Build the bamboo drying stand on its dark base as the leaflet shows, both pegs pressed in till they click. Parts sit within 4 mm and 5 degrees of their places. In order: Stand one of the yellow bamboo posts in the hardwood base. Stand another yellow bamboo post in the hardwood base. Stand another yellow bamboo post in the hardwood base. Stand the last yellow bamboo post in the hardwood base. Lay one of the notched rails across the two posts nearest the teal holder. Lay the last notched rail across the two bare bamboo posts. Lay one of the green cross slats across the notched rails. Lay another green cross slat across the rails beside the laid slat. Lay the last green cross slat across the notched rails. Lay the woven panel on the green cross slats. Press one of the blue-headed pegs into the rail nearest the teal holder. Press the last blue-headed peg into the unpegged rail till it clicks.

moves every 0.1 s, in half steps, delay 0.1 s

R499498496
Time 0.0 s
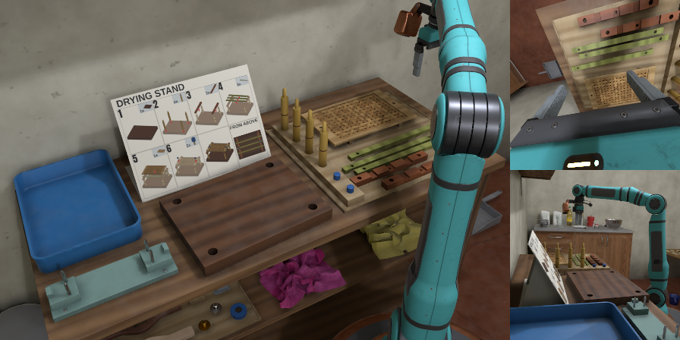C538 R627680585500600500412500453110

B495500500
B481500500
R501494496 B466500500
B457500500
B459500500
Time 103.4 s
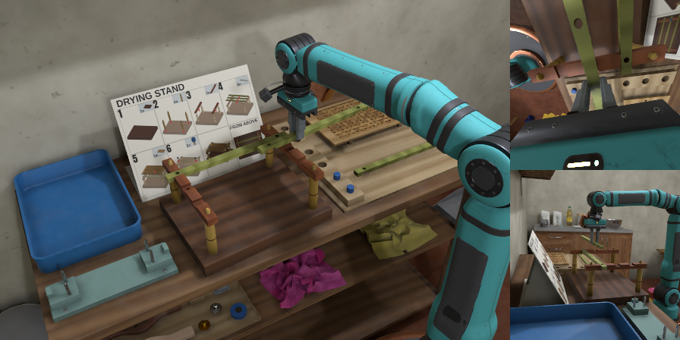C538 R521697528501600500447500585019

R391492436
R393492436
R393494434501502502500
R393494436
R396498437498502501500
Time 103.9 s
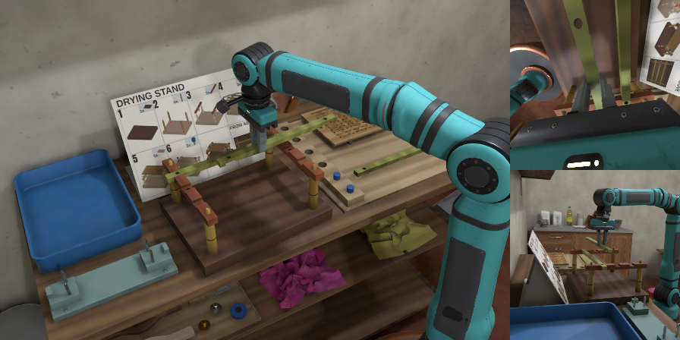C538 R496695513500600501448500586019

R403504441498502501500
R420518451
R441530464499502502500
R468532480
R487526491
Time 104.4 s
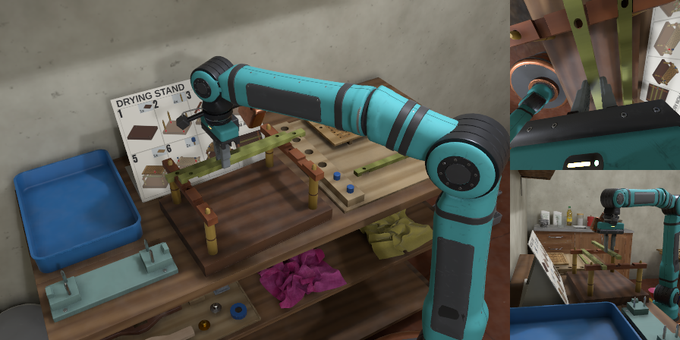C538 R477699502500600500450500586019

R501514496
R504506499
hold
hold
R502498499
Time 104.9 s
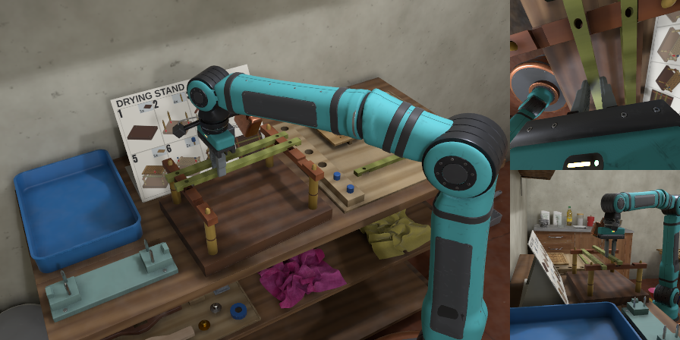C538 R476702502500600500450500586019

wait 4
R504496501
R506496500
hold
hold
hold
R502498499
R502500499502500499500
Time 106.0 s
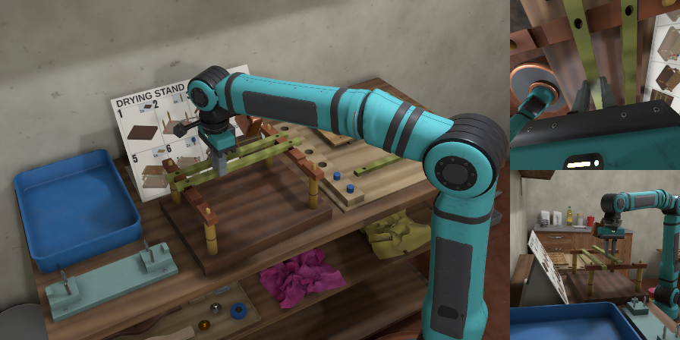C538 R476702502500600500450500586019

R502504499
R502506499
R504508499
R504510499
R504510499
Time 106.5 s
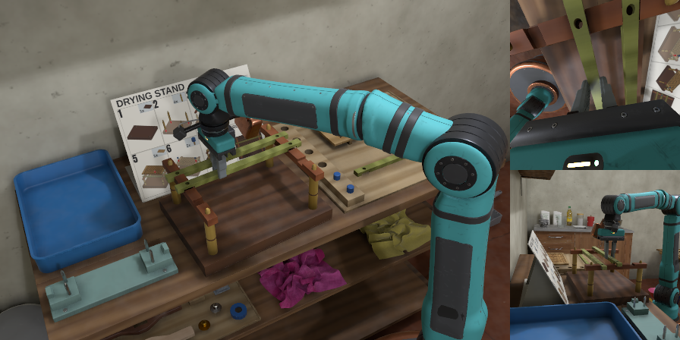C538 R476704502500600500450500586019

R502508499
R502508499
R502506499
R504504499
hold
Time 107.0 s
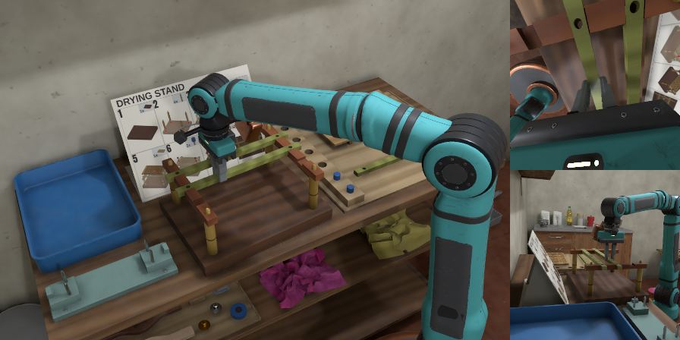C538 R476706502500600500450500586019

hold
R502500499
hold
hold
R504496499
hold
hold
R502498499
R502498499500500500515
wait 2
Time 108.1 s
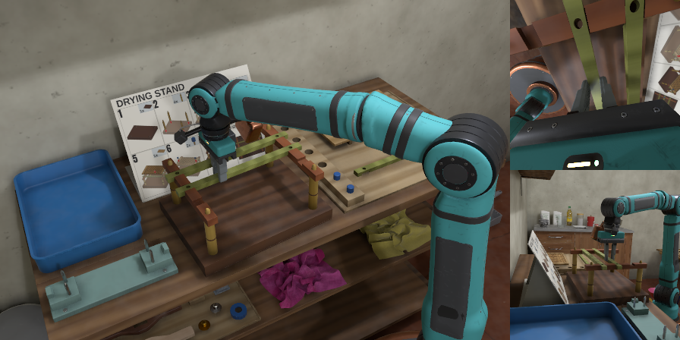C538 R476706502500600500450500587034

hold
hold
R502490499
R502482499
R506464500
R511446501500502500500
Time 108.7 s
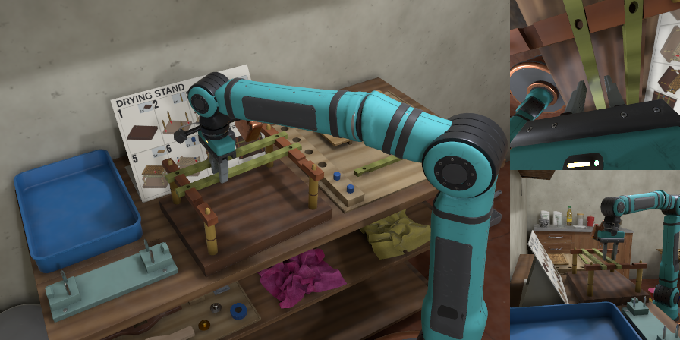C538 R476705502500600500450500586034

R532440512
R557446526
R588464540
R605482550
R616496552500502500500
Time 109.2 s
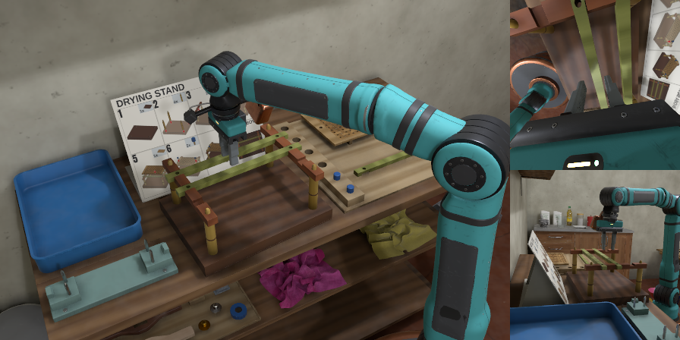C538 R488694507500600500451500587034

R616506553
R618512553
R617516555
R617518555
R617516555
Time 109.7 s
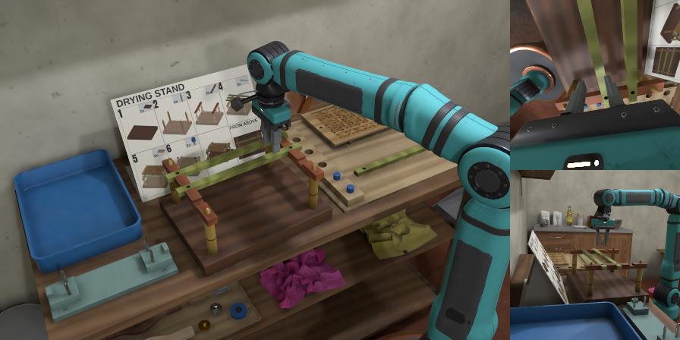C538 R514696520499600499451500587034

R617518555501502498500
R616518553
R616520553
R616520553
R616524553
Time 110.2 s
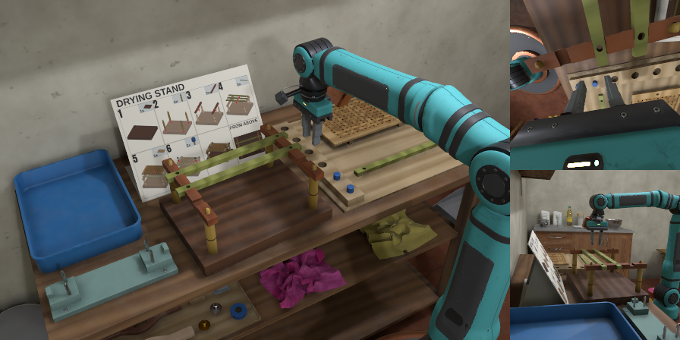C538 R541701533499600499452500588034

R614526554502502499500
R612530554
R612532554501502498497
R612538553
R612542553
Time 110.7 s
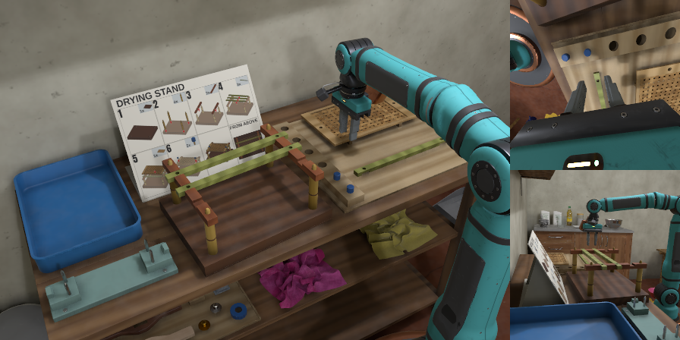C538 R567708545499600500453500588031

R607550550
R602558549502502499500
R593570543
R583582538
R559584527501502498500
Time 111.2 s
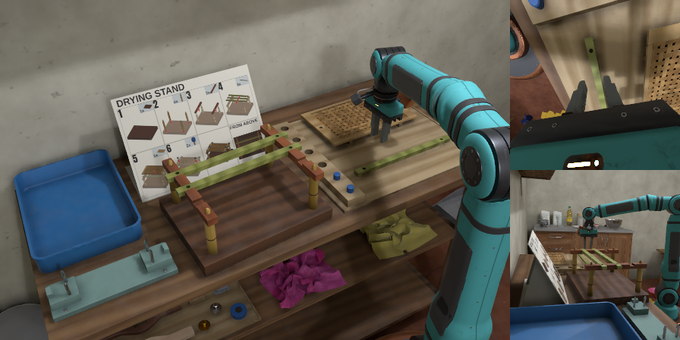C538 R591721557499600500454500589031

R538580517
R517560508
R507540502
R500522500
R499510498
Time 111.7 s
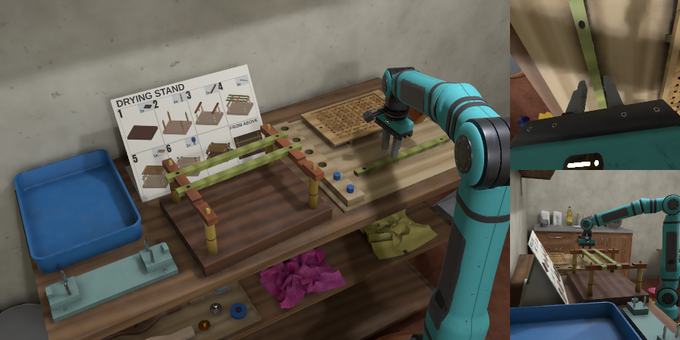C538 R598736560500600500454500589031

hold
hold
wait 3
R497498497
R495498497
hold
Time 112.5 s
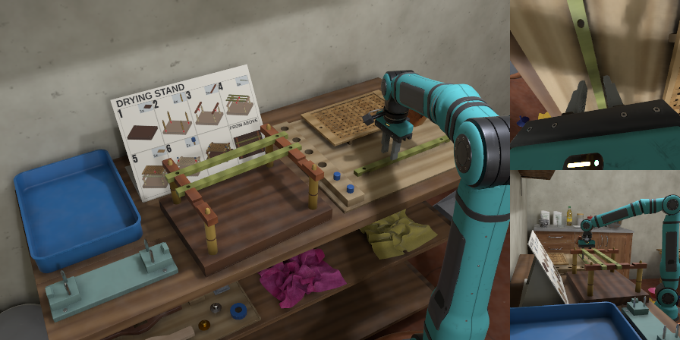C538 R598737560500600500454500589031

hold
hold
R499504498
R499510496
R499520496
R499524498
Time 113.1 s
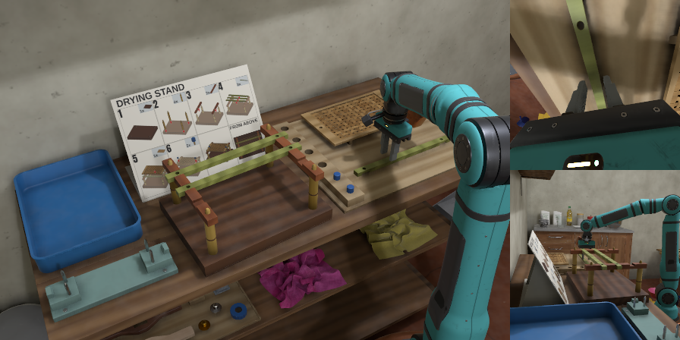C538 R597738560500600500454500589031

R499524498
R499518498
hold
hold
hold
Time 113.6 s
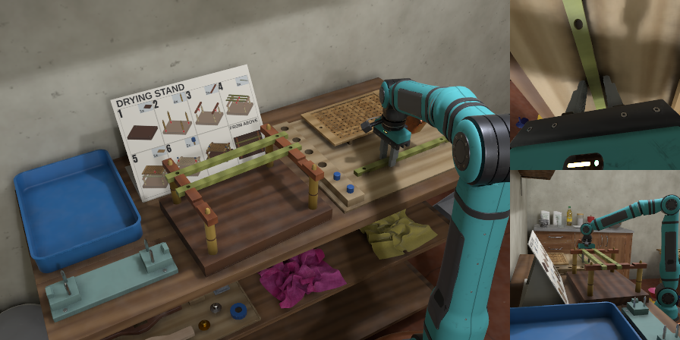C538 R597744560500600500454500589031

R499496498500500500469
hold
R499498498
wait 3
R499488498
R499474498
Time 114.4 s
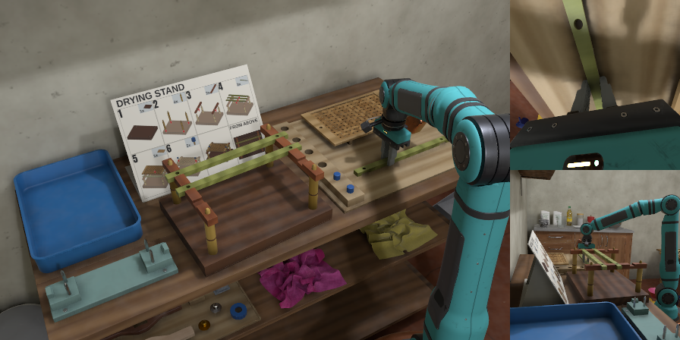C538 R597743560500600500454500589019

R499448498
R499426496
R499400498
R499386498
R497384497
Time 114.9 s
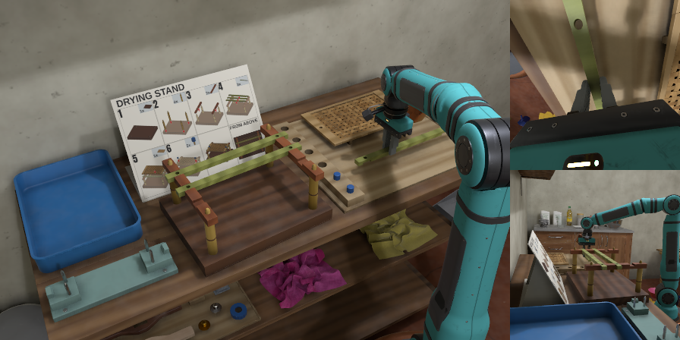C538 R597728560500600500454500589019

R487392489
R464406475
R439420459500498500500
R416436444
R404452435500498500500
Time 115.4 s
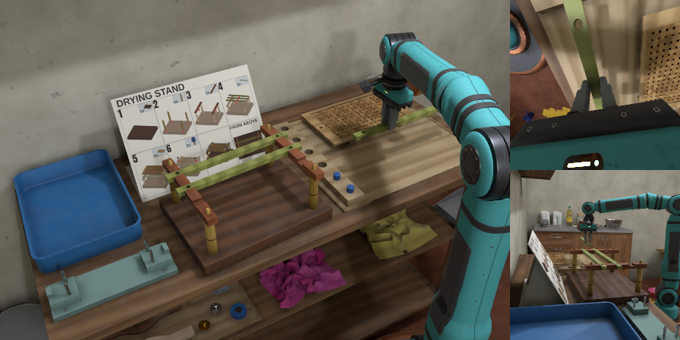C538 R590706555500600500454500589019

R396466431
R394476429
R392482430499498502500
R392486430
R392490430
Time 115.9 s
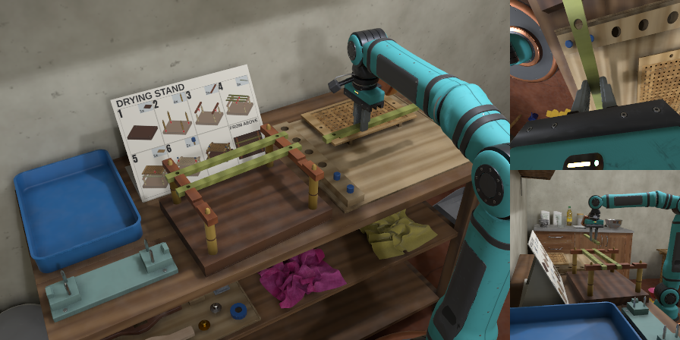C538 R568699541501600500453500588019

R394492429
R393492427500498500500
R391492428
R391492428
R392494430499498502500
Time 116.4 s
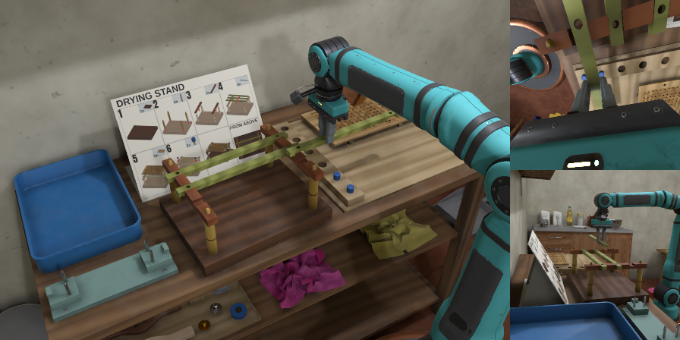C538 R543697525501600501452500588019

R392494430
R392492430
R392492430
R392492430
R392494430498498501500
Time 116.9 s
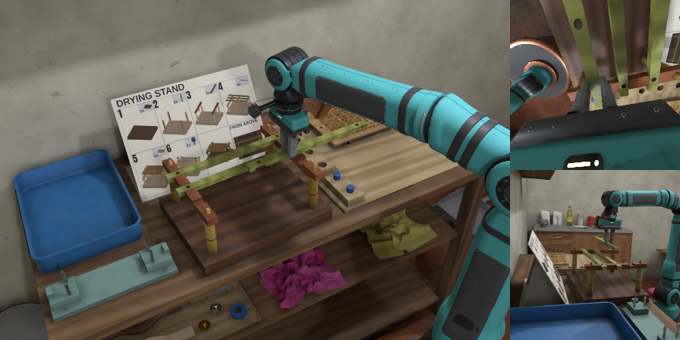C538 R515695507501600501452500588019

R394494429
R394498431
R401504432499498502500
R416518444
R439530459
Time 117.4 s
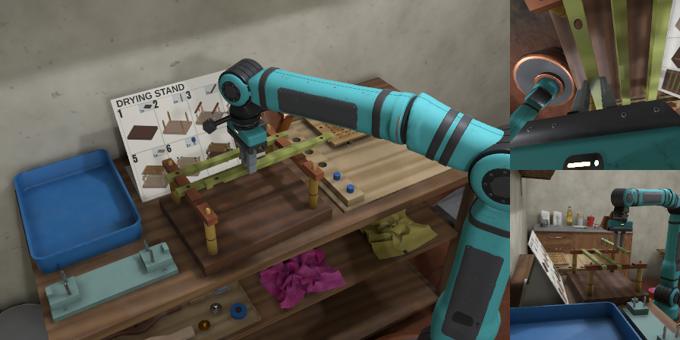C538 R490695492501600500451500587019

R465532478
R485528492
R499516496
hold
R502500499
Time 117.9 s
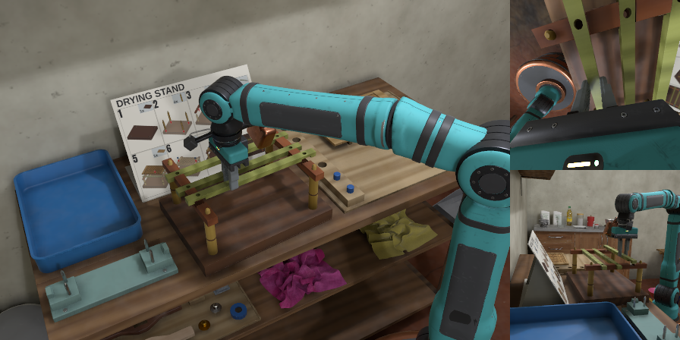C538 R484702488500600500450500587019

hold
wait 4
R506496498
R506496500
hold
hold
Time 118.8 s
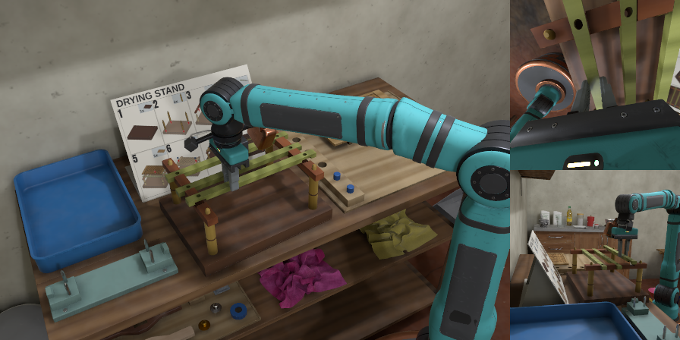C538 R484702488500600500450500587019

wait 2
R501502498
R501506498
R501508498
R504508499
R504508499
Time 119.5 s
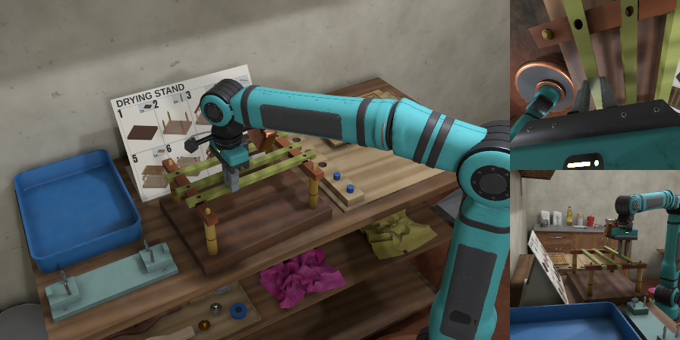C538 R484703488500600500450500587019

R504508499
R502508499502498499500
R502510499
R502508499500500500500
R502504499
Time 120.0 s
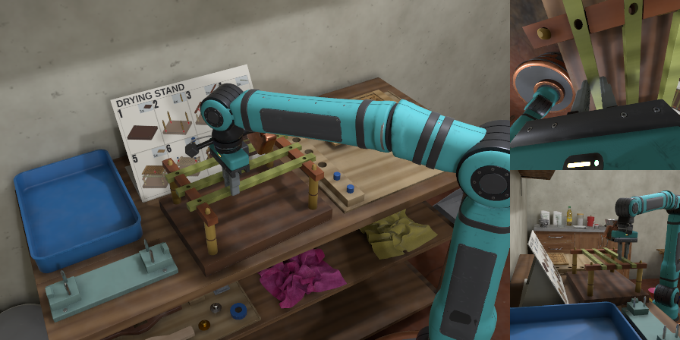C538 R484706488500600500450500586019

hold
hold
hold
hold
hold
R502498499
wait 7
R502498499500500500515
hold
hold
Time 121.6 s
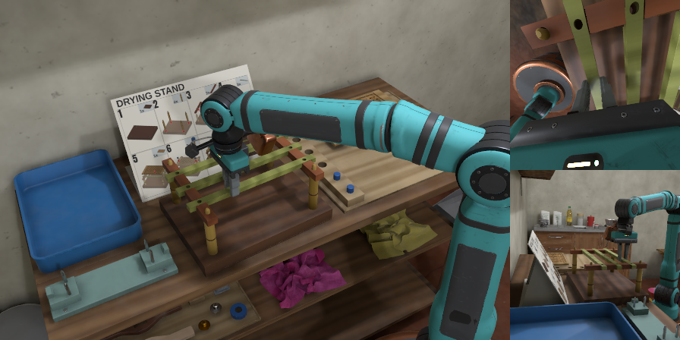C538 R484706488500600500450500587034

hold
R504494499
R504488499
R504478499502500501500
R502462499508500506500
R501450504514498513500
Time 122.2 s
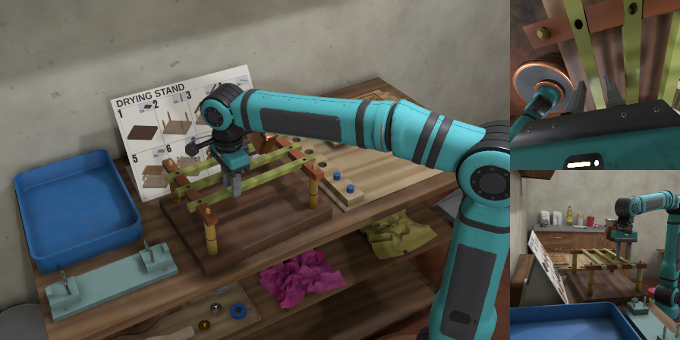C538 R484704488500600501450499587034

R503446510522498519500
R506450515529498523500
R512454520535500528500
R519458526535500528500
R528460534535500528500
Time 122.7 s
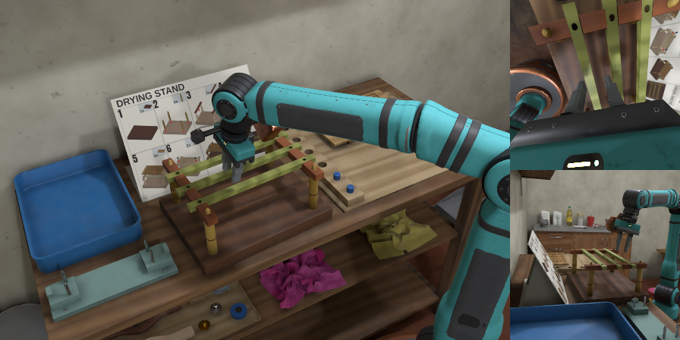C538 R484694490485597518451477584034

R536466540535502528500
R546470548535504528500
R555476556536506525500
R565482565537506523500
R576488573537508521500
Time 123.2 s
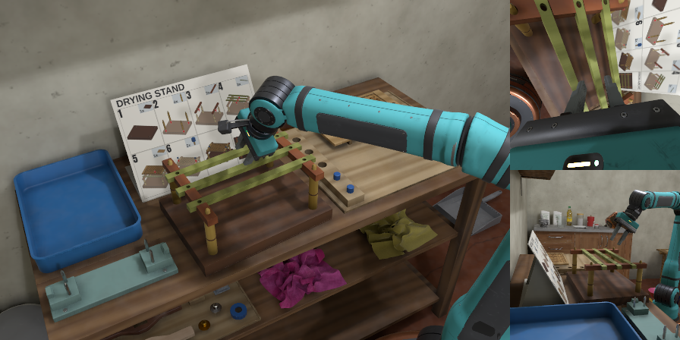C538 R494686502465582546462443572034

R590494579534512520500
R595502584534514518500
R600508585531514514500
R600514585528514511500
R600518585524516506500
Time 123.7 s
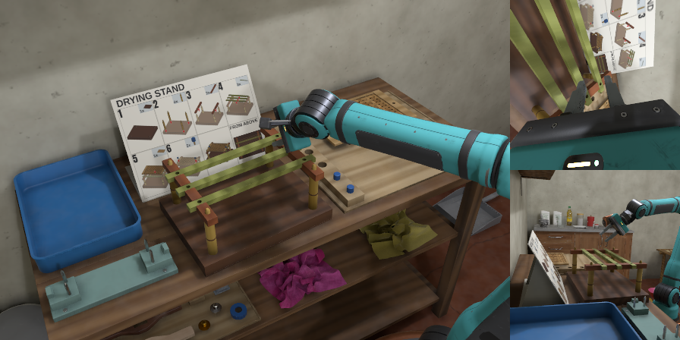C538 R512686519460563566476423559034

R599522583522518504500
R601524582519518503500
R601526580519516501500
R601526580519514501500
R601528580521510501500
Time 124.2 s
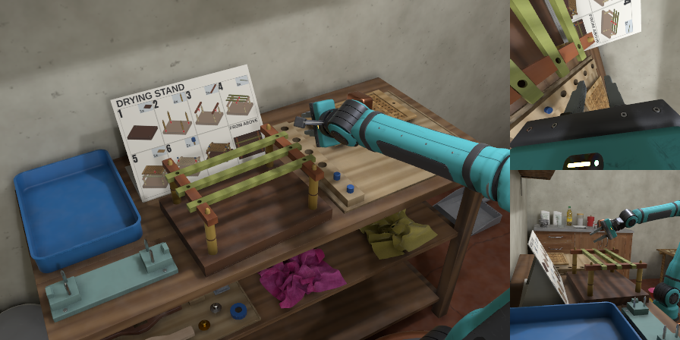C538 R537692540467548581486412546034

R601528580521510501500
R601530580520508499500
R601530580518506499500
R603526580516504500500
R603526580515504500500
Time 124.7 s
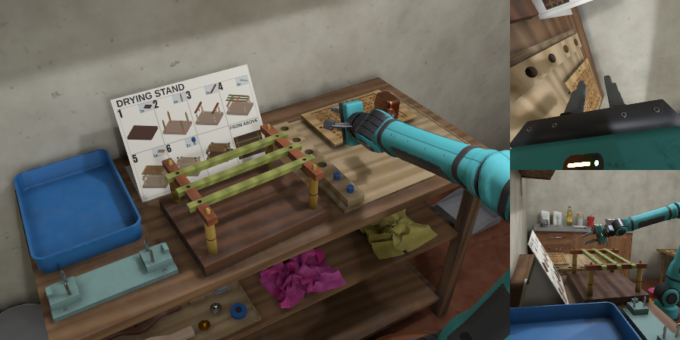C538 R559699559471534589488406532034

R604526577513502501536
R604528577511502501500
R602530578508502500500
R598536577506500500500
R593544574507496502500
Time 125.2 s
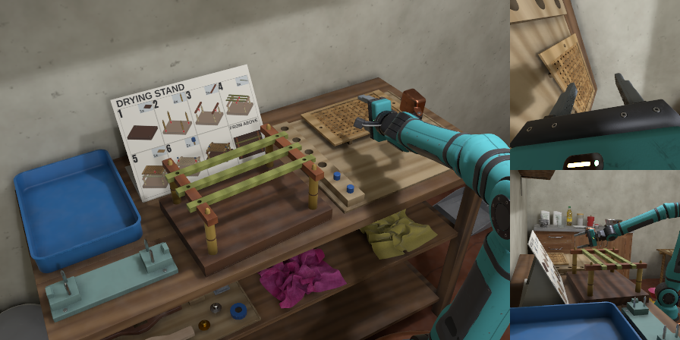C538 R581706577471527592489404524070

R585552568505492505500
R572558559505486505500
R550562540504480507500
R529560523504480507500
R510544508502486506500
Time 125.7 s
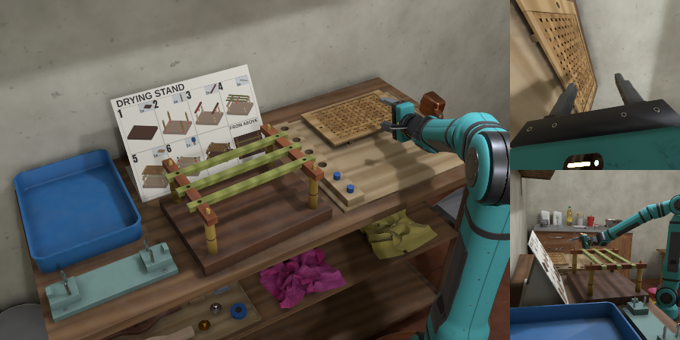C538 R598720591460522589490402520070

R502528501
R499512498
R499504498
R499500498
hold
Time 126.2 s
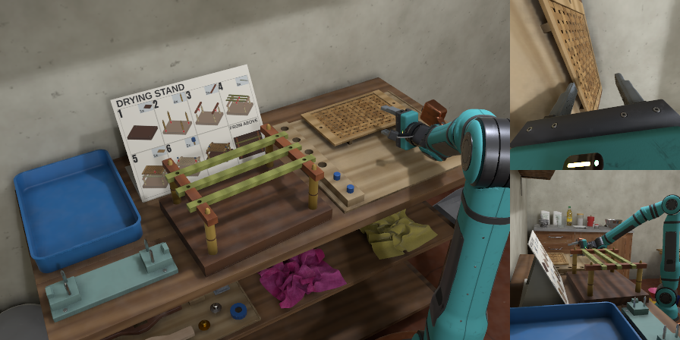C538 R599726592456521587491402519070

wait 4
R497496497
R495496495
hold
hold
R499498498
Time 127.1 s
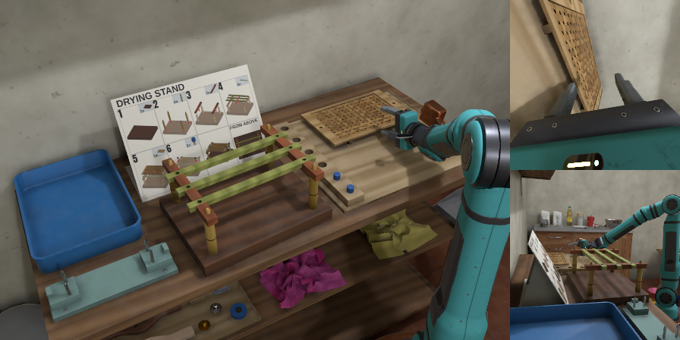C538 R598726591456521587491402519070

hold
R499500498
R499508502
R496518507
R492530515
R487532520
R485524523
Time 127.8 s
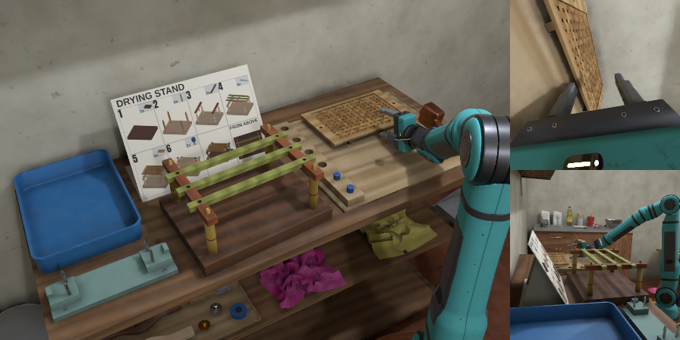C538 R597730594456521587491402519070

R484512525
R484500525
R486496525
R487498522
R488496518
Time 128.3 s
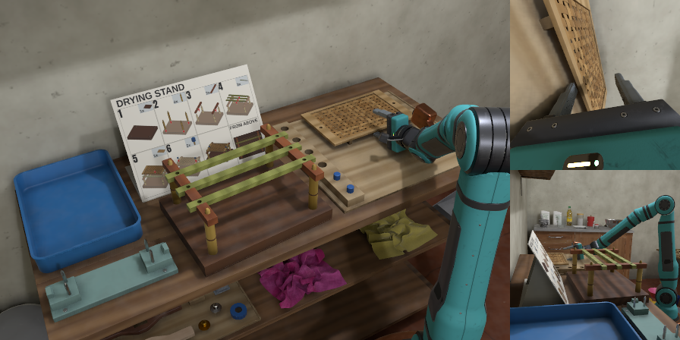C538 R594733600456521587491402519070

R494492508502500501500
R498486499504500501500
R502486493505500503500
R502486493505500503500
hold
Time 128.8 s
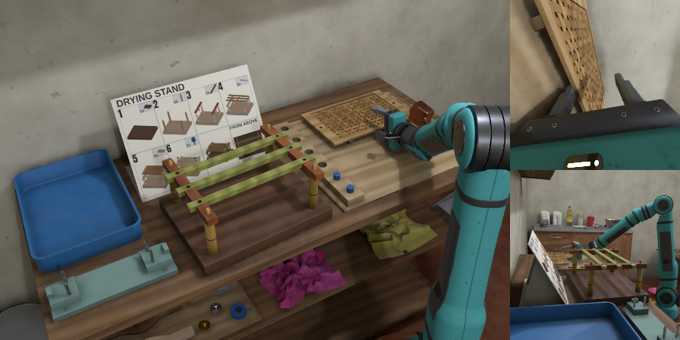C538 R593731601456519588492402517071

hold
hold
R499496498502500499460
R499496498502500499460
R499496498500500500460
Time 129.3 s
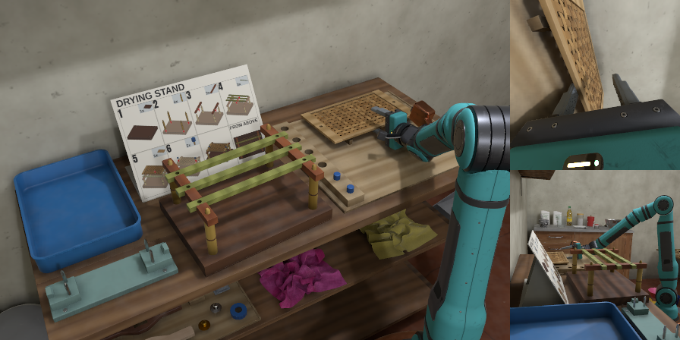C538 R594731601456517588492402515051

R497496497500500500460
hold
hold
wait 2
R501486498
R501474498
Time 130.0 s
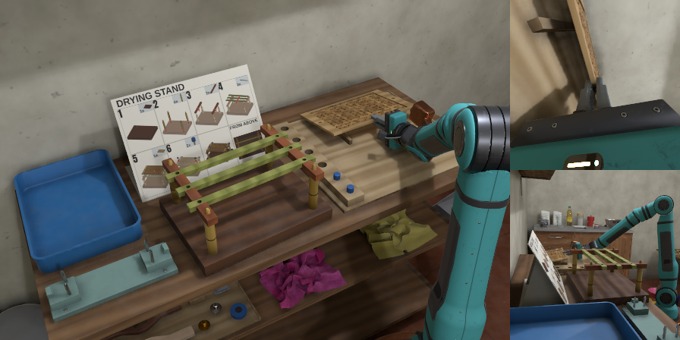C538 R593731601456517588492402516007

R499450498
R499432498
R499412498
R496402495502500501500
R487404481
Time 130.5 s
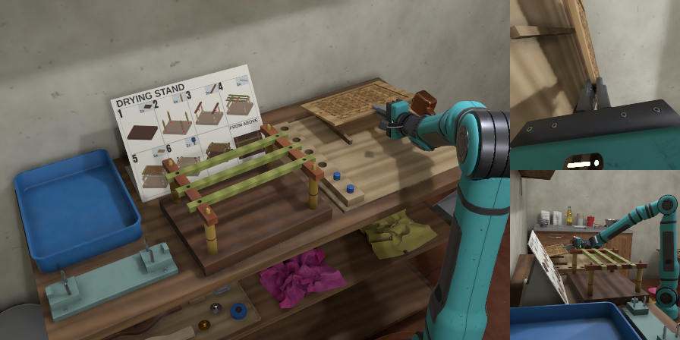C538 R593719601455518588492402516007

R472412464505498503500
R453426440507498502500
R436440424507498502500
R426454410
R423462407503498503500
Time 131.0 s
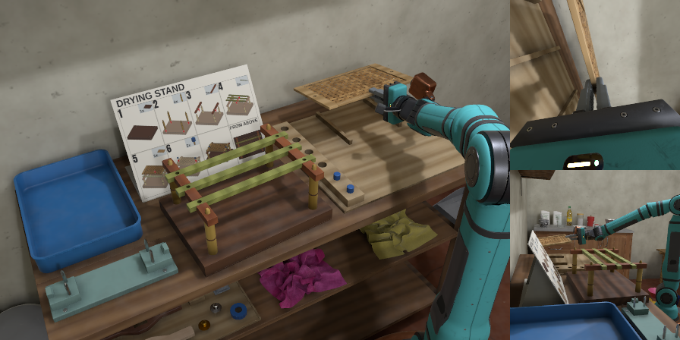C538 R584700590455514588493401512007

R422470403
R420474404502498501500
R420476404504498501500
R420478406
R420480406505496503500
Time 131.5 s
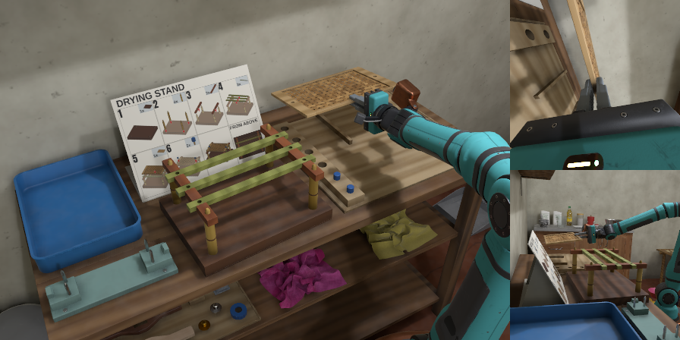C538 R565694568454512588495401510007

R420478406
R422480403
R422478405504498501500
R429482416
R436484426505498503500
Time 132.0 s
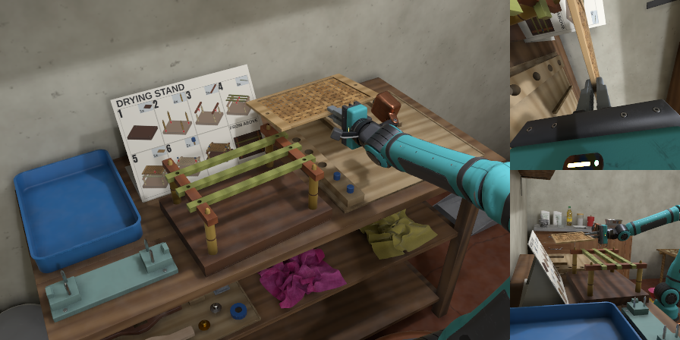C538 R547689546453509588496400508007

R442484433
R444484432
R444484432502498501500
R442484431502496501500
R436482424
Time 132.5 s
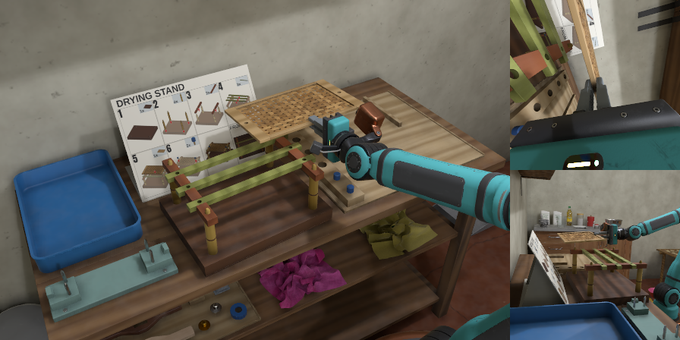C538 R533686531453507588497400506007

R430482417502498501500
R427488414502498501500
R426492412
R426496410505496503500
R424500411
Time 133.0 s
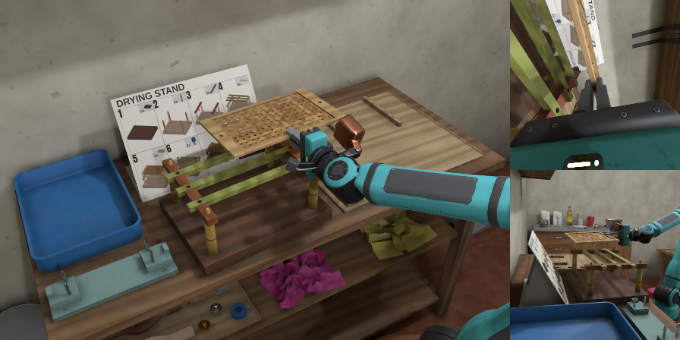C538 R517684512452505588497400505007

R424512413505496503500
R425526415505496503500
R440542431505496505500
R458552451505498505500
R479550475505498503500
